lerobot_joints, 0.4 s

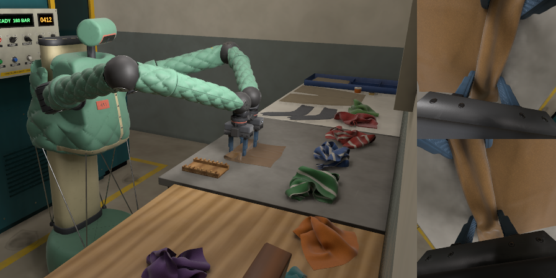R joints 111 17 -116 90 -69 71 152, 811 56 816, 0 0 -100, 100 6 0, 48. L joints 112 39 -118 100 104 -74 -31, 802 181 816, 0 0 -100, -100 -6 0, 50. Torso joints 458. Base. Camera 1478 -1346 1393, -47 82 -32, 86 51 2
{"right_j1.pos": 110.6, "right_j2.pos": 16.7, "right_j3.pos": -115.8, "right_j4.pos": 90.0, "right_j5.pos": -69.4, "right_j6.pos": 71.2, "right_j7.pos": 151.8, "right_grip.pos": 44, "left_j1.pos": 112.1, "left_j2.pos": 38.8, "left_j3.pos": -117.7, "left_j4.pos": 100.4, "left_j5.pos": 104.1, "left_j6.pos": -74.0, "left_j7.pos": -30.9, "left_grip.pos": 45, "t1.pos": 458.1, "forward.pos": 0.0, "left.pos": 0.0, "turn_left.pos": 0.0}

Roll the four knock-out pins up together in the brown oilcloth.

{"right_j1.pos": 110.5, "right_j2.pos": 16.6, "right_j3.pos": -115.9, "right_j4.pos": 89.5, "right_j5.pos": -69.7, "right_j6.pos": 71.1, "right_j7.pos": 151.5, "right_grip.pos": 35, "left_j1.pos": 111.9, "left_j2.pos": 38.6, "left_j3.pos": -117.4, "left_j4.pos": 99.6, "left_j5.pos": 104.3, "left_j6.pos": -74.2, "left_j7.pos": -31.4, "left_grip.pos": 34, "t1.pos": 458.1, "forward.pos": 0.0, "left.pos": 0.0, "turn_left.pos": 0.0}
